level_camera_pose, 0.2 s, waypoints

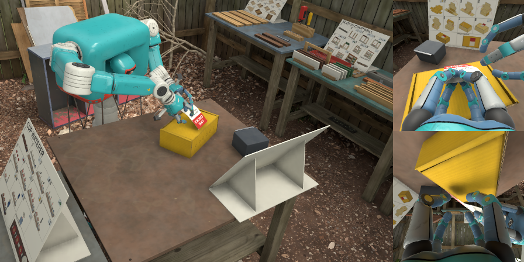R 25 781 1291, 53 76 38, 2 -46 89, 42, tips 0 -28 123, 28 0 123, 0 28 123, -28 0 123. L 43 784 1373, 68 34 -64, -31 -66 -68, 0, tips 0 6 123, 7 0 123, 0 -7 122, -7 0 122. Base. Camera 1706, 5 55 83, 100 -9 0
R506695573553576538502454589042t500500500i500500500m500500500r500500500 L511696593568534436469434432000t500500500i500500500m500500500r500500500 B500500500

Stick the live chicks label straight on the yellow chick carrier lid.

L507696593571534438471434430000t501489493i485500491m502514492r511502494
